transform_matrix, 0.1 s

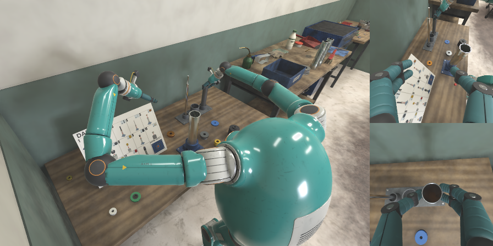R 754 -228 199, 54 14 -83, 24 -97 0, 30, tips 0 -24 145, 12 23 146, -12 24 146. L 493 289 410, 36 -65 -67, -87 -49 0, 76, tips 0 47 146, 12 -46 147, -12 -46 147. Base. Camera -243 507 921, 65 -38 -66, -47 -88 5
right matrix: 0.808 0.244 0.536 0.754 0.201 -0.970 0.138 -0.228 0.553 -0.004 -0.833 0.199; gripper: 0.030; thumb: 0.000 -0.024 0.145; index: 0.012 0.023 0.146; middle: -0.012 0.024 0.146
left matrix: 0.328 -0.873 0.360 0.493 -0.586 -0.487 -0.648 0.289 0.741 0.002 -0.671 0.410; gripper: 0.076; thumb: 0.000 0.047 0.146; index: 0.012 -0.046 0.147; middle: -0.012 -0.046 0.147
base: 0.000 0.000 0.000

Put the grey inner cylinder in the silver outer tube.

right matrix: 0.808 0.244 0.536 0.754 0.201 -0.970 0.138 -0.228 0.554 -0.004 -0.833 0.207; gripper: 0.015; thumb: 0.000 0.001 0.135; index: 0.012 0.005 0.140; middle: -0.012 0.004 0.140
left thumb: 0.000 0.048 0.146; index: 0.012 -0.047 0.147
